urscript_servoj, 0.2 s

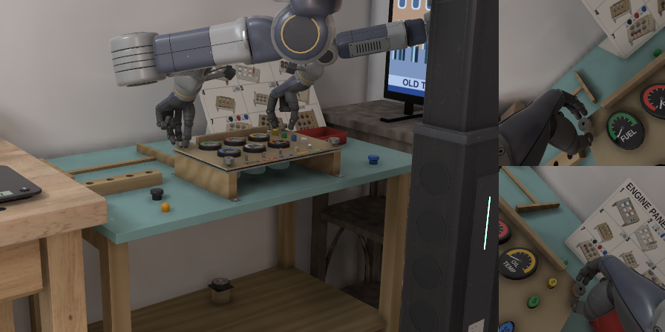R joints 43 83 -102 89 57 -49 45, 576 -158 93, 0 -1 -100, 97 24 -1, 32, tips 15 23 124, 24 70 125, 6 71 125, -10 40 66, -21 39 60. L joints 43 79 -98 90 49 -58 55, 577 163 93, -1 0 -100, -100 8 1, 32, tips 15 -23 124, 23 -70 125, 6 -70 125, -10 -40 66, -21 -39 59. Torso joints 573. Base. Camera -844 1020 500, 77 -58 -27, -60 -80 1
servoj([0.7576, 1.4455, -1.7740, 1.5586, 0.9934, -0.8625, 0.7869]) # right
rq_move(169) # right
set_thumb([0.015, 0.023, 0.124]) # right
set_index([0.024, 0.070, 0.125]) # right
set_middle([0.006, 0.071, 0.125]) # right
set_ring([-0.010, 0.040, 0.066]) # right
set_little([-0.021, 0.039, 0.060]) # right
servoj([0.7440, 1.3757, -1.7085, 1.5763, 0.8522, -1.0154, 0.9628]) # left
rq_move(170) # left
set_thumb([0.015, -0.023, 0.124]) # left
set_index([0.023, -0.070, 0.125]) # left
set_middle([0.006, -0.070, 0.125]) # left
set_ring([-0.010, -0.040, 0.066]) # left
set_little([-0.021, -0.039, 0.059]) # left
set_torso([0.573])
set_base([0.000, 0.000, 0.0000])

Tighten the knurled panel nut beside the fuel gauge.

servoj([0.7885, 1.4621, -1.7822, 1.4807, 1.3179, -0.7201, 0.2596]) # right
set_index([0.024, 0.071, 0.126]) # right
servoj([0.6508, 1.3480, -1.6762, 1.5660, 0.7279, -1.2507, 1.3037]) # left
set_thumb([0.015, -0.022, 0.124]) # left
set_base([0.000, 0.000, -0.0001])
